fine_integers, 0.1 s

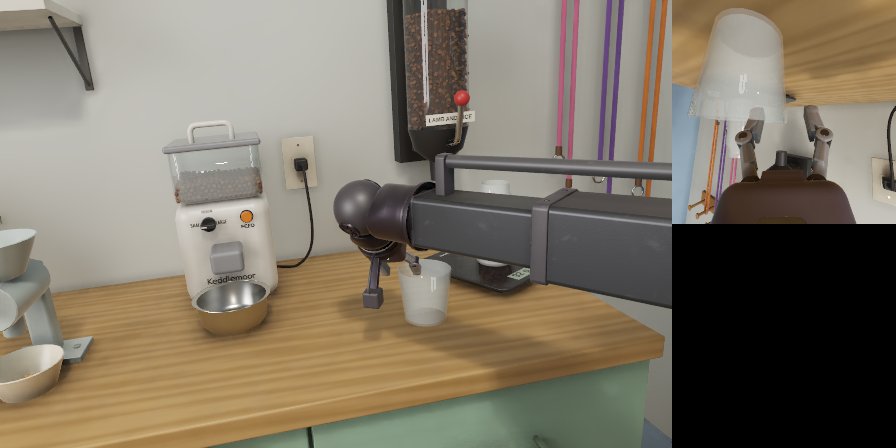R 307 732 80, 69 9 -71, -22 97 -9, 40. Camera -370 373 378, 79 56 -27, 56 -83 -8
30659,73213,8047,-3092,23461,-44,4024

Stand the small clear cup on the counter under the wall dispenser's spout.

30562,73143,7729,-3107,23678,-35,4022
